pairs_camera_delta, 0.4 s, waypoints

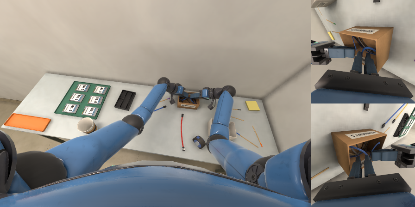R 261 -49 873, -66 7 75, -75 -15 -64, 13. L 207 -56 877, 72 27 64, -65 -5 76, 13. Base. Camera 1596, 0 -51 -86

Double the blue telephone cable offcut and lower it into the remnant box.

R: position x=+10 y=-16 z=-43 rotation rx=+0.1 ry=-0.8 rz=+0.3 grip=+20 | L: position x=-11 y=-23 z=-40 rotation rx=-0.2 ry=+0.9 rz=-0.4 grip=+20 | base forward=+0 left=+1 turn_left=+0.0
